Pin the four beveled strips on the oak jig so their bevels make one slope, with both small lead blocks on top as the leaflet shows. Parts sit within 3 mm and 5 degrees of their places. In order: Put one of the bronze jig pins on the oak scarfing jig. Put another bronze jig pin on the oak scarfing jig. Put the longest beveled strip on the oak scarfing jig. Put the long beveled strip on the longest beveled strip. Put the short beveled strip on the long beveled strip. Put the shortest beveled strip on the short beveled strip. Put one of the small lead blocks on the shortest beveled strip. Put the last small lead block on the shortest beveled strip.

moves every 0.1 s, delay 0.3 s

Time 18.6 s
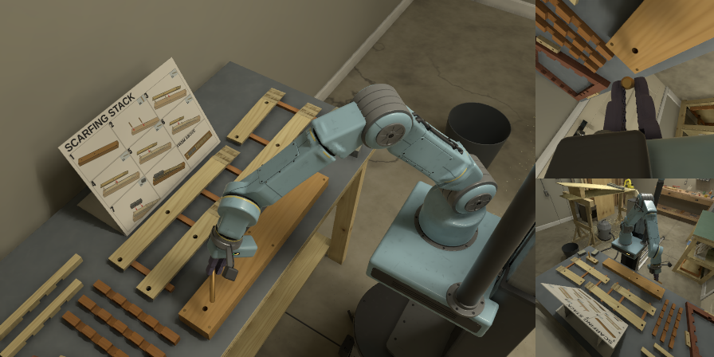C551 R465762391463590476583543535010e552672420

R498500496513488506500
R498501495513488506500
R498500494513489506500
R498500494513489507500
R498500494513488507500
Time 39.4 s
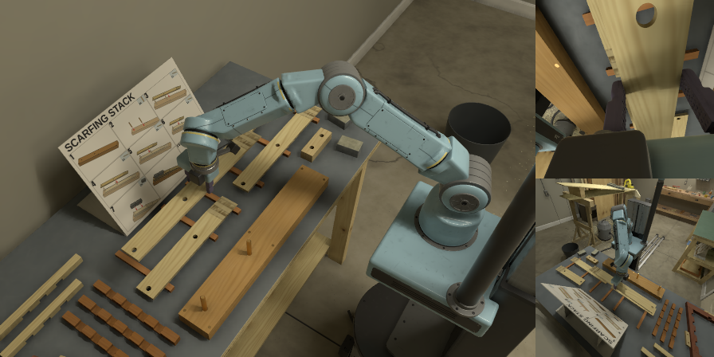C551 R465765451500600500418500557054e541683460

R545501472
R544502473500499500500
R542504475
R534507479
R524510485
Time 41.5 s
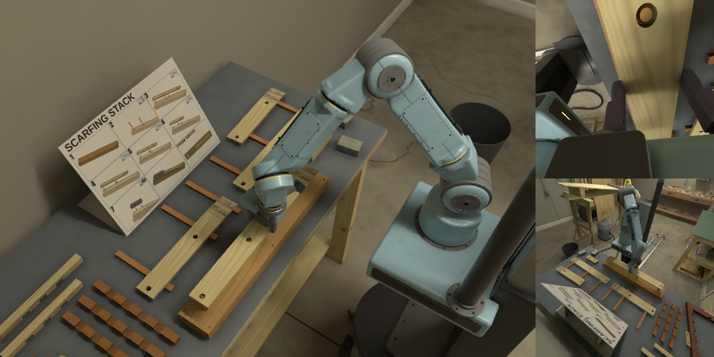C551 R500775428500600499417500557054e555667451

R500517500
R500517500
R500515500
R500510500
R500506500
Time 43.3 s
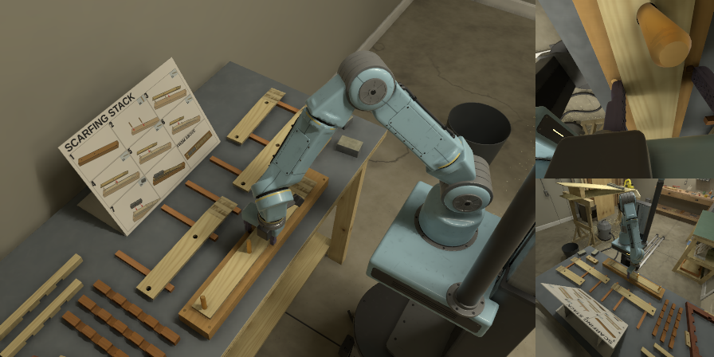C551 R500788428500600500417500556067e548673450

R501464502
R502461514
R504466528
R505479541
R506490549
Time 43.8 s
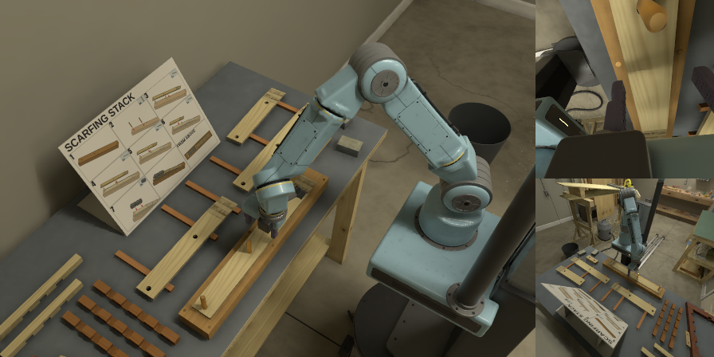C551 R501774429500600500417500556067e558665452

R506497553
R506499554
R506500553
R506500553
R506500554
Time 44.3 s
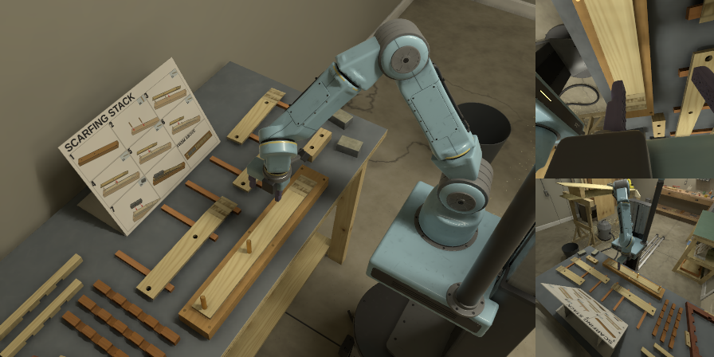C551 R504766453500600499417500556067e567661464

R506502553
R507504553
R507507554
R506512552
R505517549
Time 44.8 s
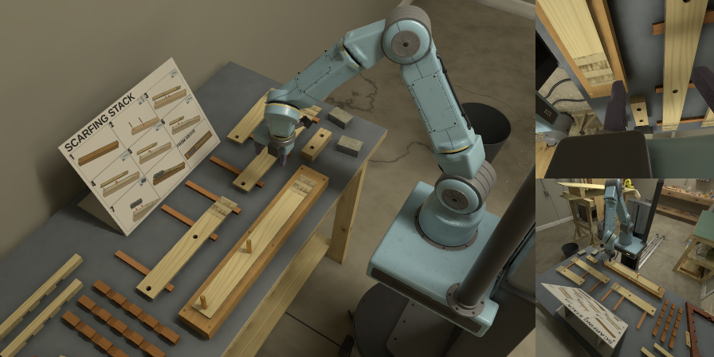C551 R509767485500600499417500556067e571663477

R505525544
R505531537
R503533525
R501529512
R500521504
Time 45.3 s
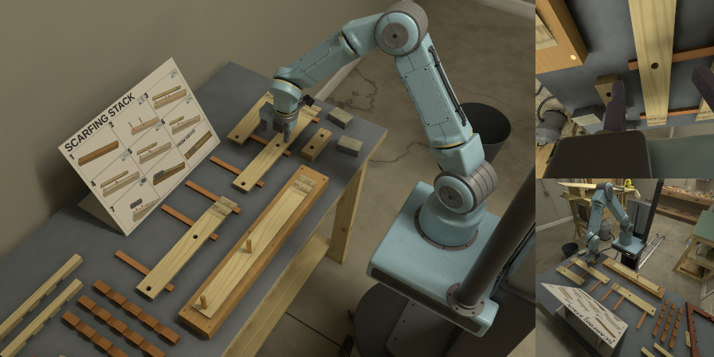C551 R512777509500600499417500556067e570672492

R500514500
R500507499
R500504500
R500502500
hold
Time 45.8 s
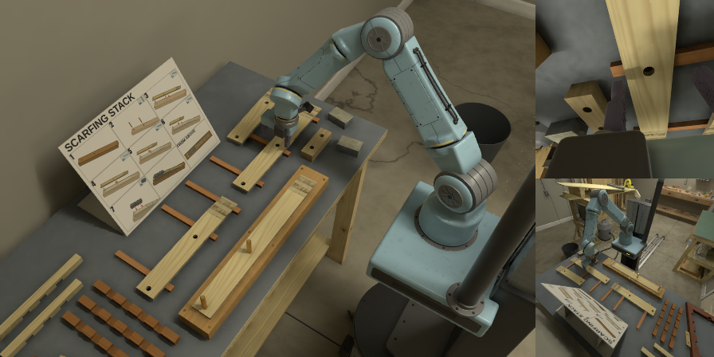C551 R513789514500600499417500556067e566677496

hold
hold
R500504500
R500509500
R500511500
R500509500
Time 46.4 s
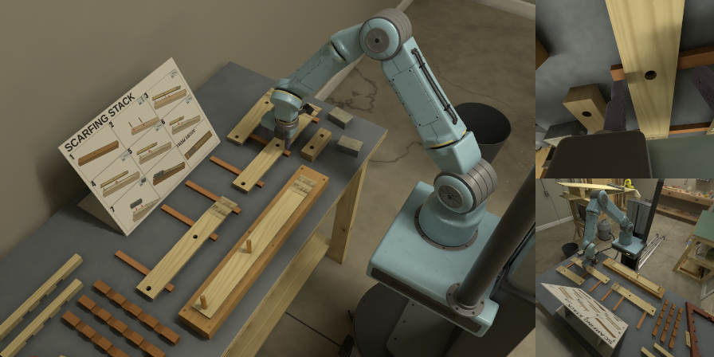C551 R513789514500600500417500556067e566678496

R500506500
hold
hold
R500499500500500500474
hold
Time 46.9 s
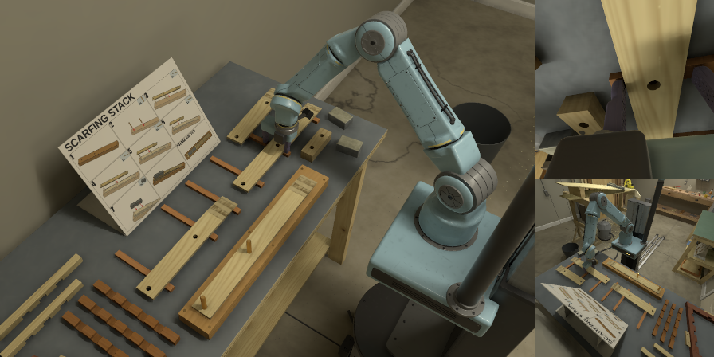C551 R513794514500600500417500556067e564680497

hold
hold
hold
hold
hold
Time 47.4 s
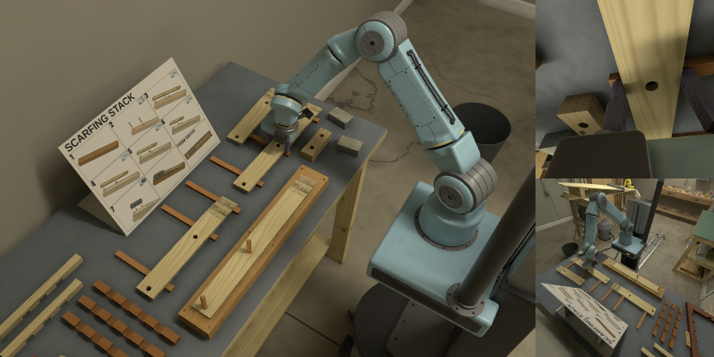C551 R513794514500600500417500556054e564680497

hold
R500494500
R500486500
R499474497
R498465492
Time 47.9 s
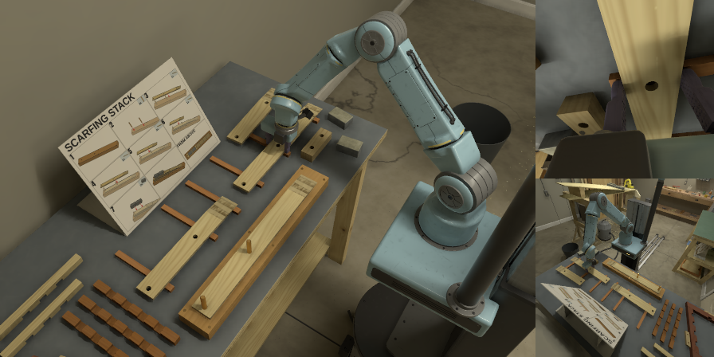C551 R513793514500600499417500556054e564680497

R497460481
R495459470
R492466460
R491474453
R490482448
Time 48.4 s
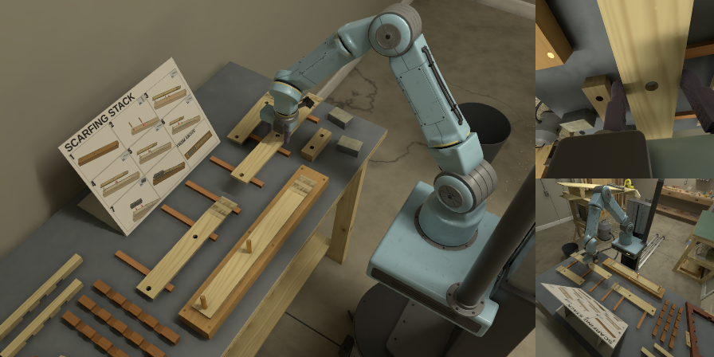C551 R511774506500600500417500556054e571669488

R490487448
R489492447
R489494445
R489497445
R489499445
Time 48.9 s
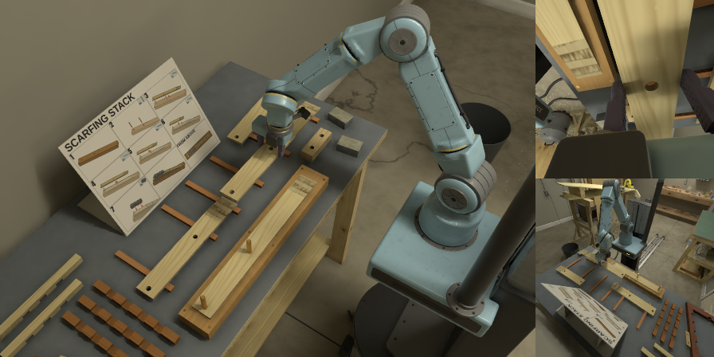C551 R505765479500600499417500557054e570662473

R489500445
R489499445
R489499445
R489500445
R489501446
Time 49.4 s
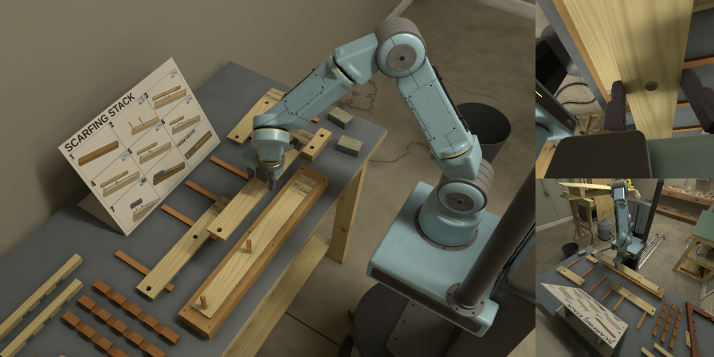C551 R498764446500600500418500557054e563663460

R489503448
R491507455
R493510467
R496511482
R499510494
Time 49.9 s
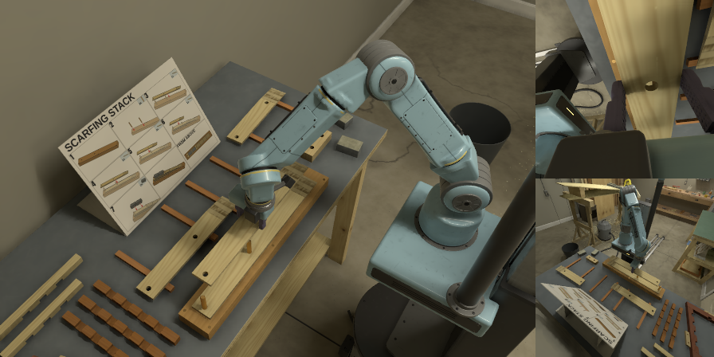C551 R492766419500600500417501556054e554667447

R500507500
R500504500
R500502500
hold
hold
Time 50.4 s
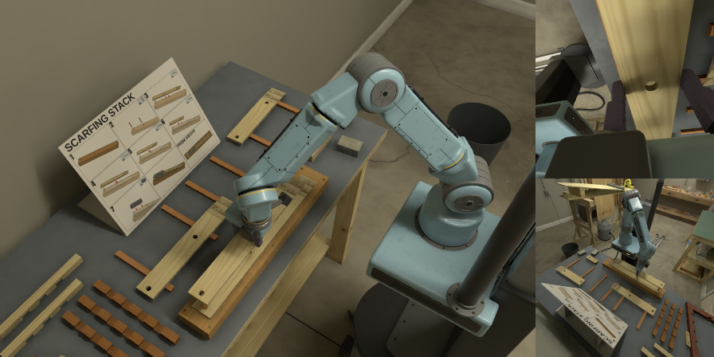C551 R491770416500600500417500556054e551670444

hold
R501502500
R501504500501500500500
R501506500
R501506499
R500508500
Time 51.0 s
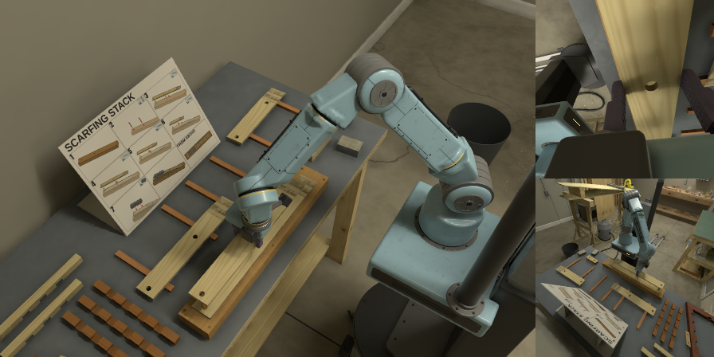C551 R492772416500600500417500556054e550670444

R500511500
R500515500
R500517501
R500518501
R500517500
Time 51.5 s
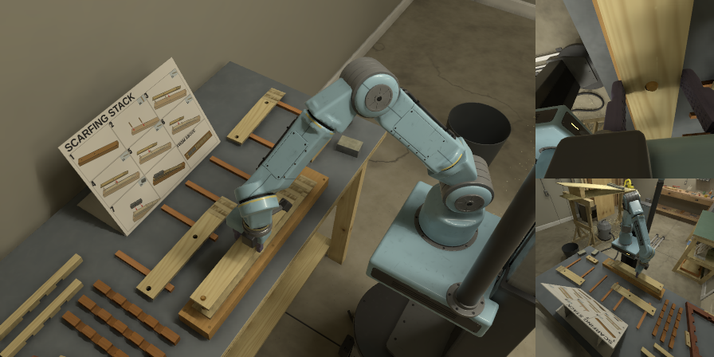C551 R492777416500600500417500556054e548673443

R500513500
R500508500e495504502
Re498502503
hold
hold
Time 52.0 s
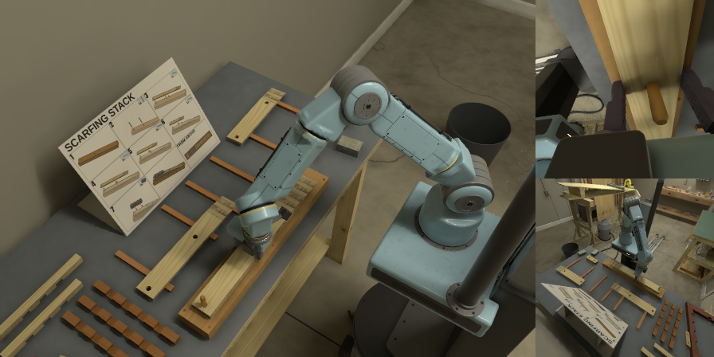C551 R492785416500600500417500556054e544676443

hold
R500501500500500500513
hold
hold
hold
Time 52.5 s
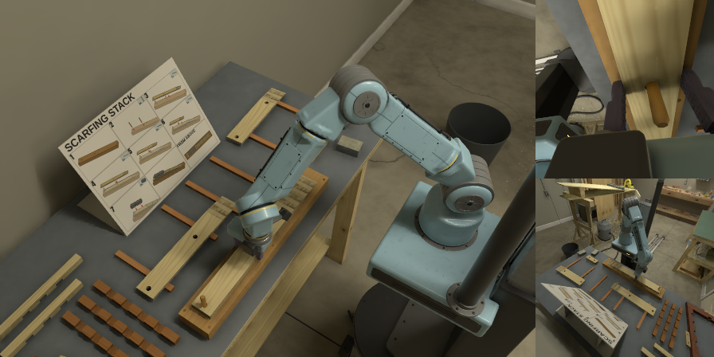C551 R492785416500600500418500557056e544677444

hold
hold
R501494499
R502487498
R502475499
R499465500
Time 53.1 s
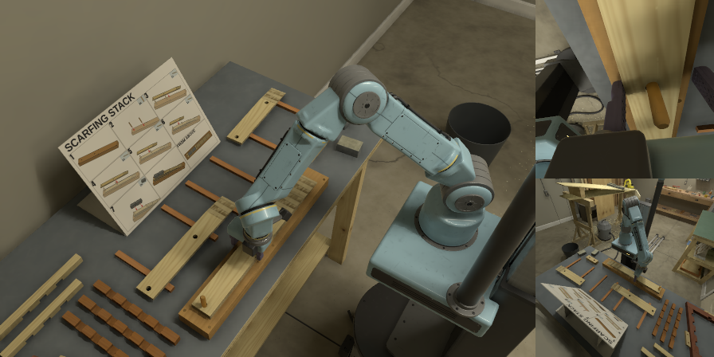C551 R492784416500600500418500557067e544676444

R489461502
R477464504
R464476507
R454488509
R449498510
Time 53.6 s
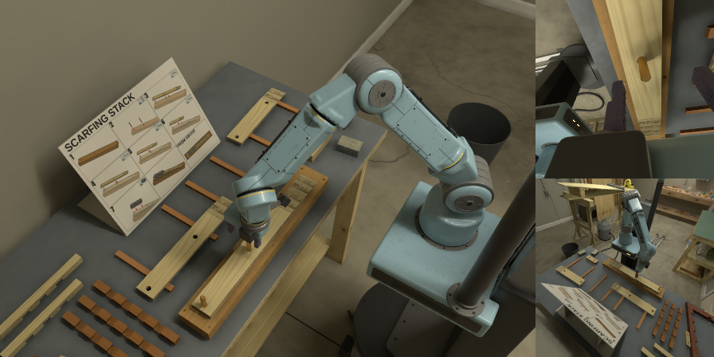C551 R485765417500600500418500557067e550671445

R449504510
R452514508
R458525507
R467537506
R478542504
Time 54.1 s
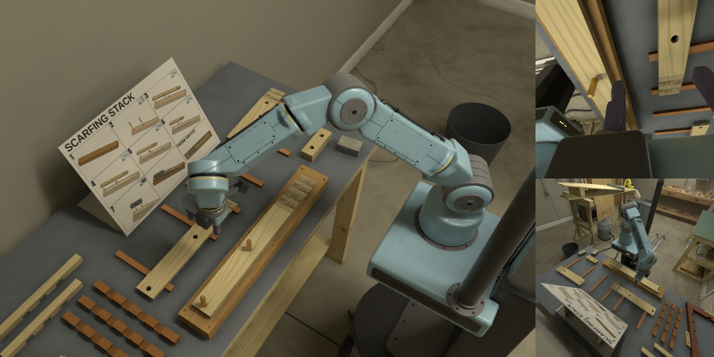C551 R462766422500600500417500556067e535687444

R488539502
R495531500
R499520500
R500512500
R500507500
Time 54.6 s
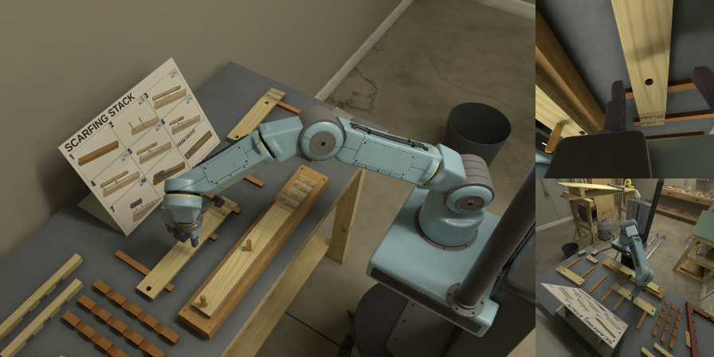C551 R451785424500600500417500556067e525705443

R500505500
hold
hold
hold
R501504500
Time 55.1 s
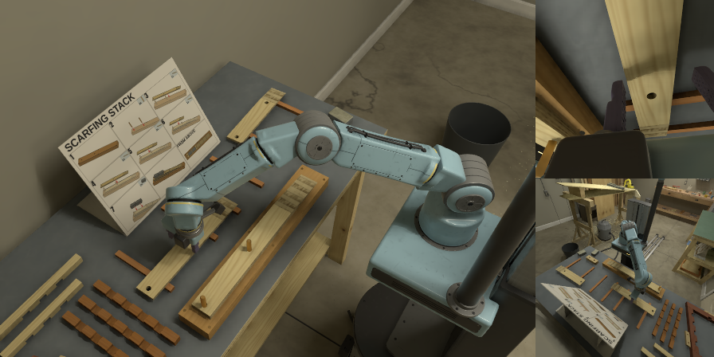C551 R451789424500600500418500557067e524707443

R501509500499500500500
R500512500
R500511501
R500506500
hold
hold
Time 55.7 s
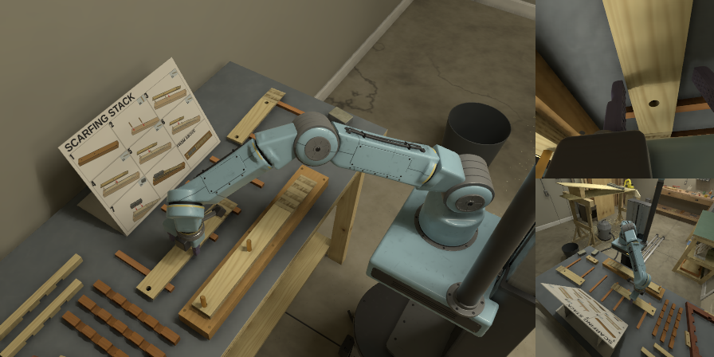C551 R451794424500600499418501557067e524709444

R500500500500500500474
hold
hold
hold
hold
hold
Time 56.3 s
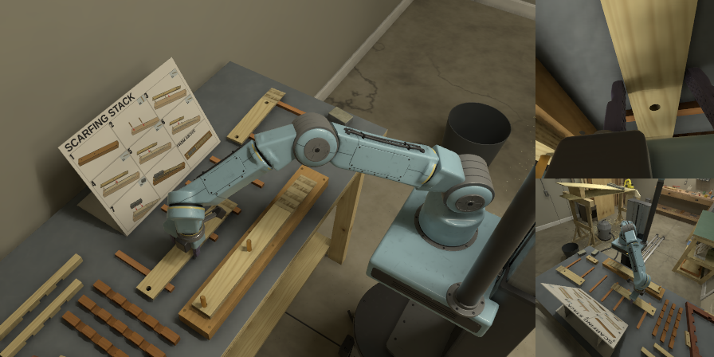C551 R451794424500600499418500557054e523709444

hold
hold
R500494500
R500487500
R501477500
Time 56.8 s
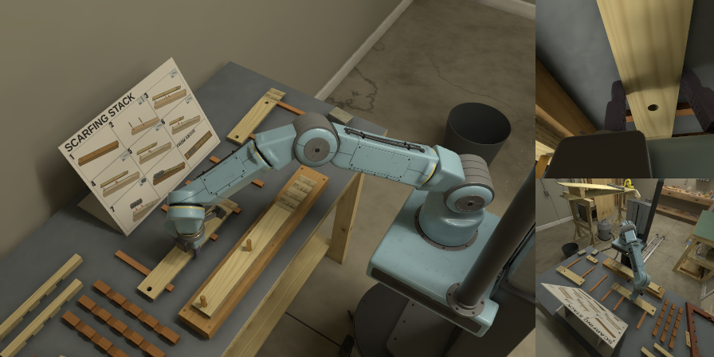C551 R451794424500600499418501557054e523709444

R502468499
R507459497
R513454495
R522457491
R531464487
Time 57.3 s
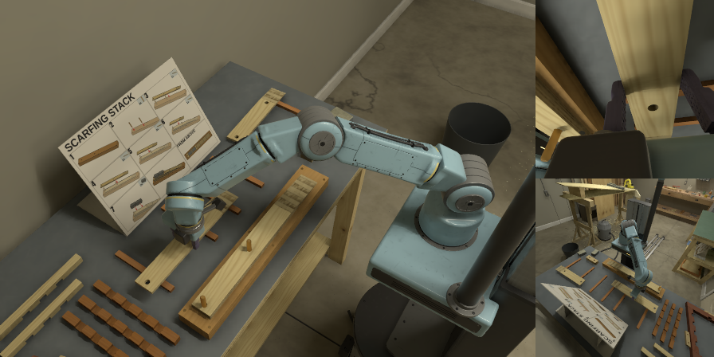C551 R453778423500600499418500557054e527701443

R540477483
R546489481
R547498481e524471499
R544503481e521477498
R535508486e515485496
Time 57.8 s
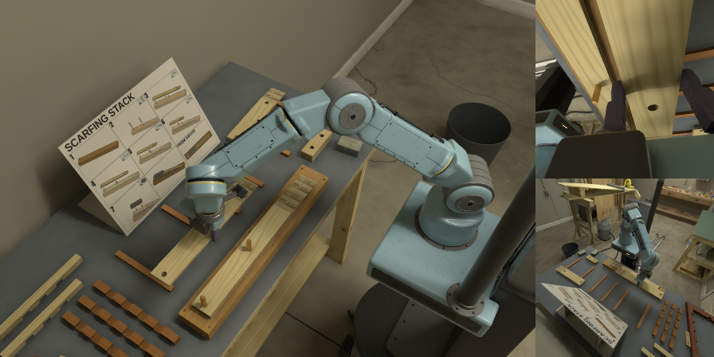C551 R470764416500600499418500557054e541680443

R524511490e507492496
R512511495e501498498
R504509498501500500500e498502499
R500507500e497504499
R500504500e498502499
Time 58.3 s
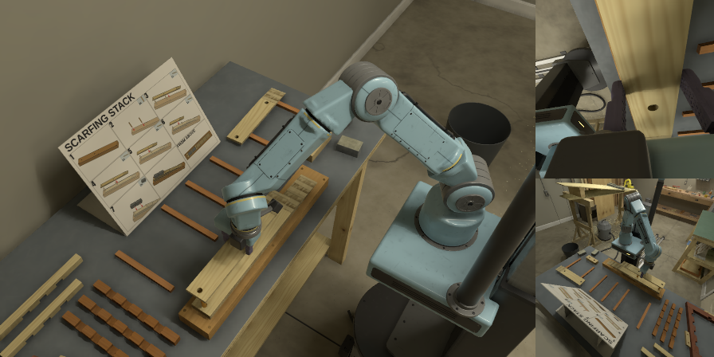C551 R486768408500600499418500557054e548673441

hold
hold
hold
R499502501
R499504501499500500500
R500505500
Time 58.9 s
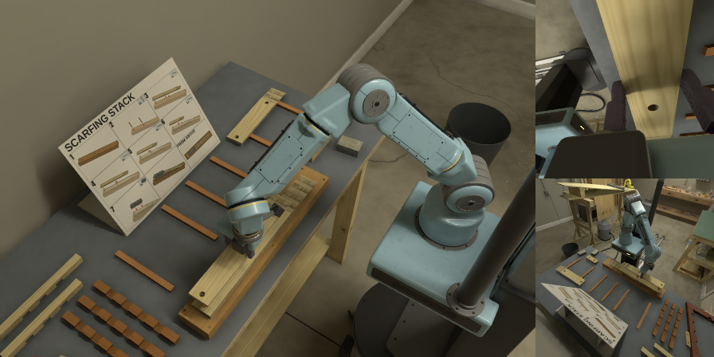C551 R487770408500600500418500557054e547674441

R500506500
R500507500
R500508500
R500512500
R500516500
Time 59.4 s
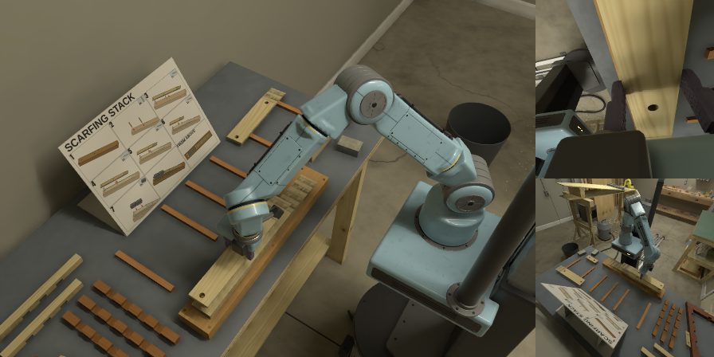C551 R486774408500600499418501557054e545675441

R500516500
R500515500
R500511500
R500506500
hold
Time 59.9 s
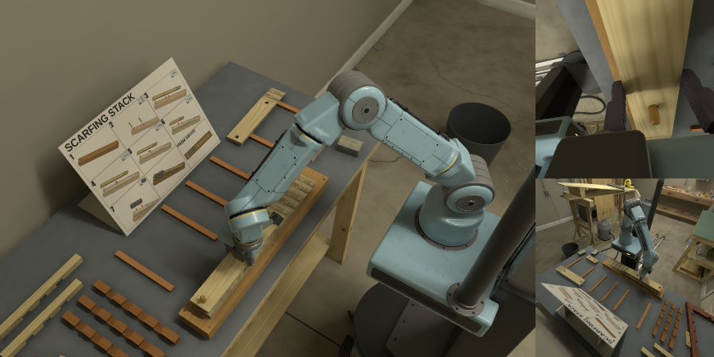C551 R486781409500600499418501557054e542679441

R500501500
hold
hold
R500501500500500500513
hold
hold
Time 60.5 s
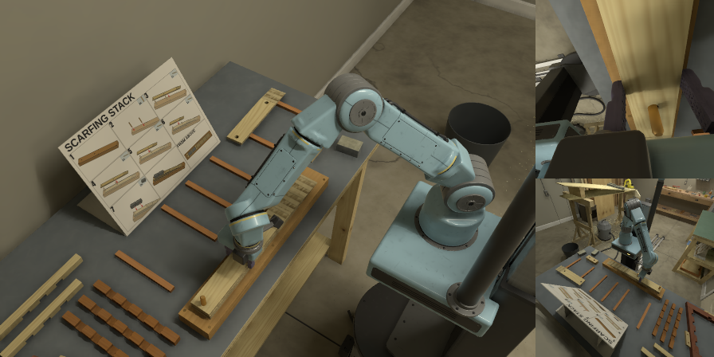C551 R486783409500600499418500557054e541679441

hold
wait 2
R501495499
R502487499
R502474500
R501465506
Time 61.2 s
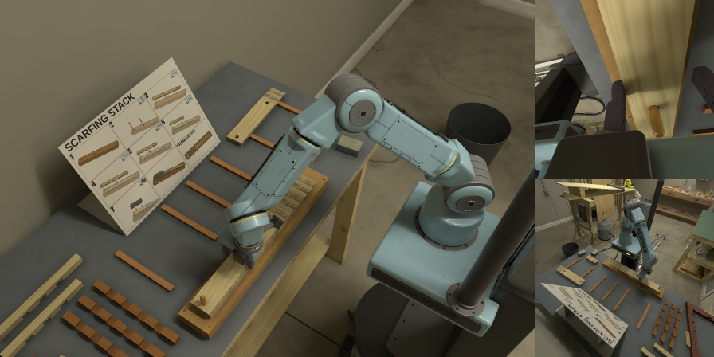C551 R487782408500600499418500557067e542679440

R502467523
R502477541
R502488551500499499500
R503495553
R502499553
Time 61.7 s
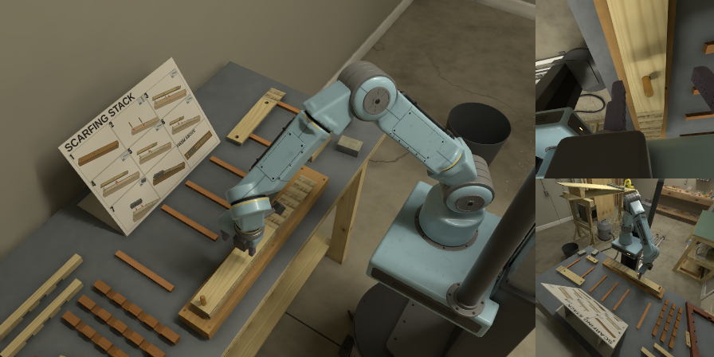C551 R488768418500600499418500557067e550671447

R502499554
R502500553500499500500
R503500555
R503500555
R502500553501499500500
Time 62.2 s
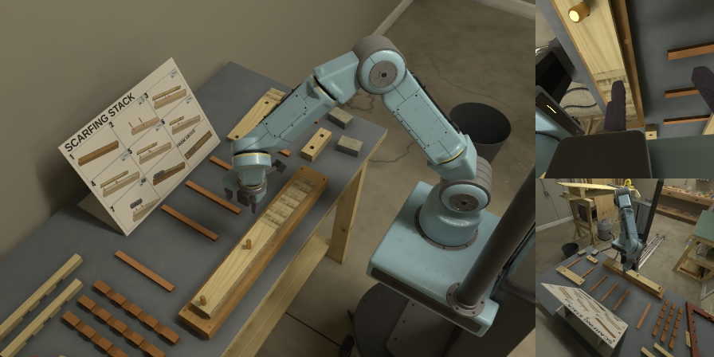C551 R489766444500600499417501556067e556668461

R502500554
R502500553
R502500554
R502500555500499500500
R503501554
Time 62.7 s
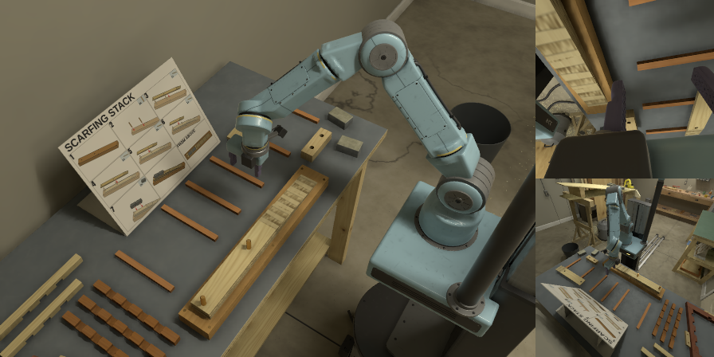C551 R491766473500600500416500554067e560669475

R502501553
R502501554
R502502555500499500500
R502505553
R502508553
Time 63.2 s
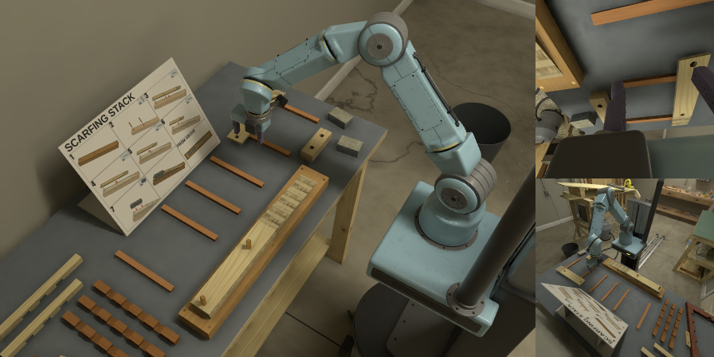C551 R493766506500600499415500553067e562675488

R502512553501499500500
R502516551
R502524545
R501530539
R501531526
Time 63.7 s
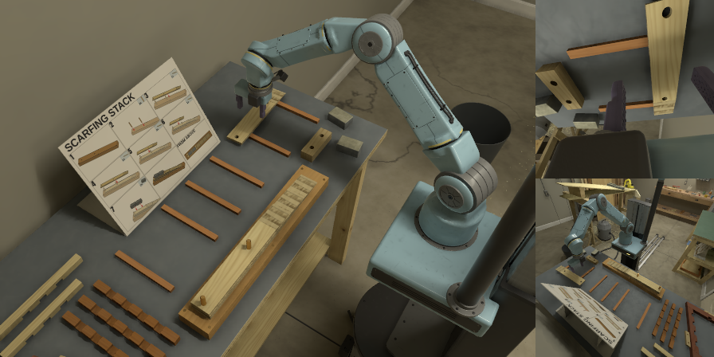C551 R495772535500600500415500552067e562686502

R500529513
R500521504
R500513501
R500507500
R500504500
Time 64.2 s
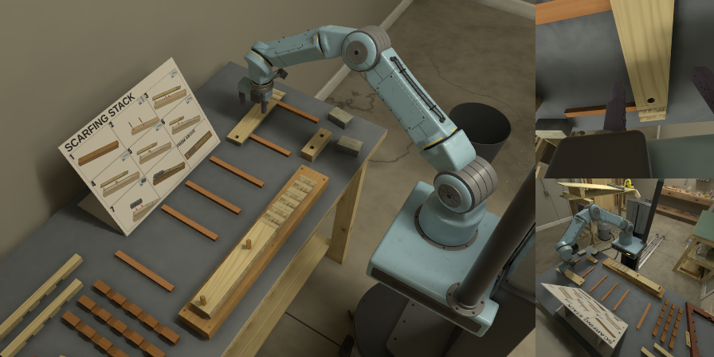C551 R496787547500600500415500552067e559699510

hold
hold
R500500500
hold
hold
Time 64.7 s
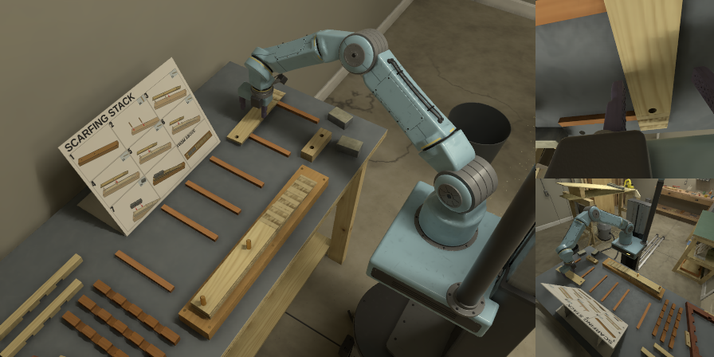C551 R496789547500600500415500552067e559700510

R500503500
R500505500499499500500
R500508500
R501510500
R501509500
R500506500
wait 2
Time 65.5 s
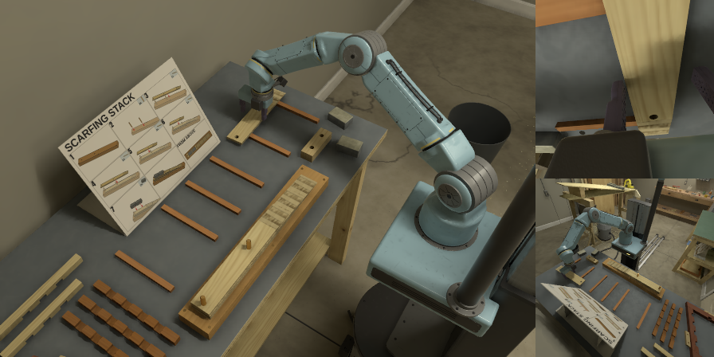C551 R496793547500600499414501551067e558702511

R500500500500500501474
hold
hold
hold
hold
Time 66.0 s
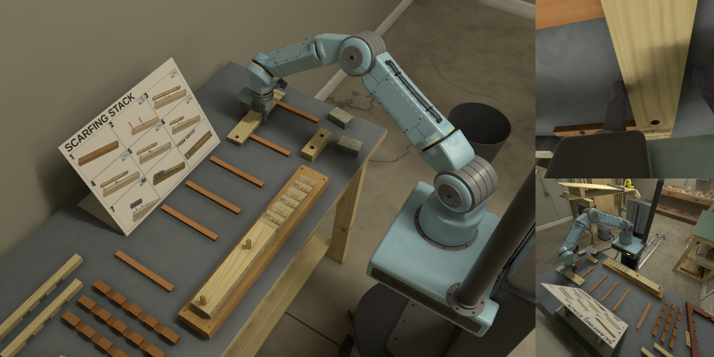C551 R496794547499600499414500551063e558702512

hold
hold
hold
R500494500
R500486500
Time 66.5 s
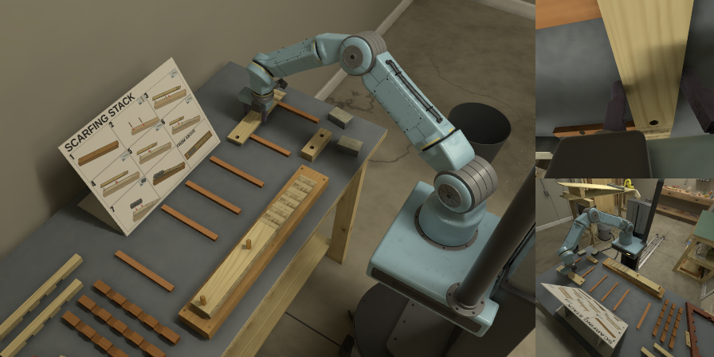C551 R496794547499600499414500551054e558702512

R500474497
R500466492
R499460482
R498459470
R497465460500501499500e506470478
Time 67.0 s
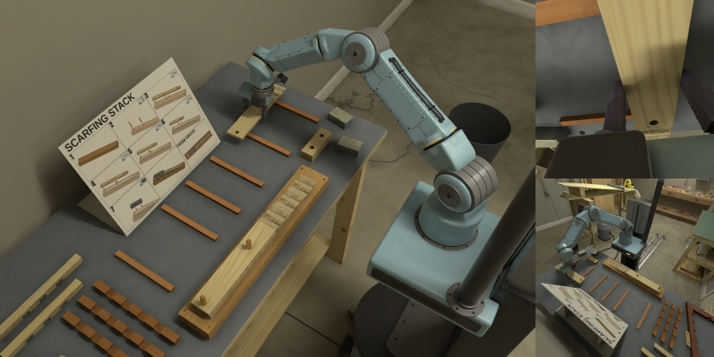C551 R496782545499600499414500551054e560696509

R496473453
R496481449
R496486447
R495491446500501500500
R495495445
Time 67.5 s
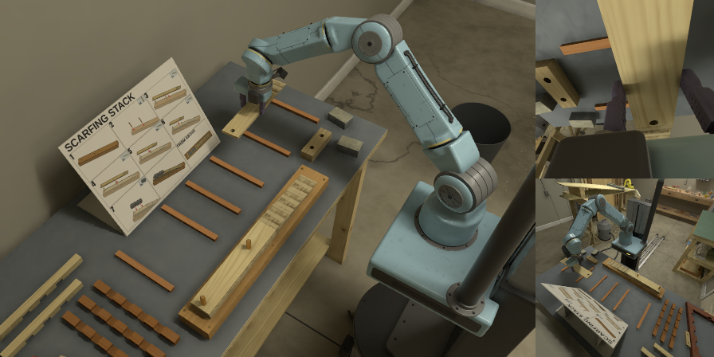C551 R494767524500600499415500552054e563680497

R496497445
R496498445500501500500
R496499445
R495500444
R495500445
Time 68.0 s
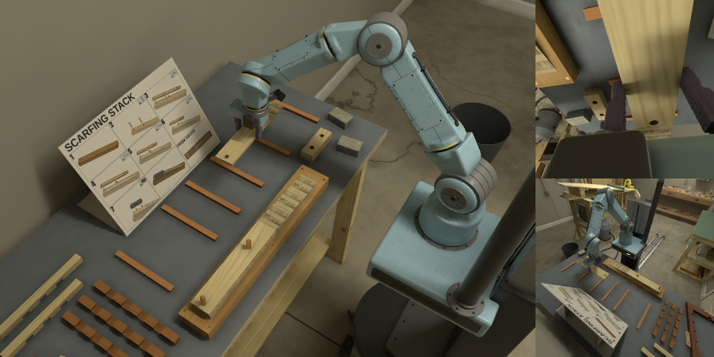C551 R491764494500600500415500553054e561672482

R496500446500501500500
R496500445
R495500444
R495500446
R496499445
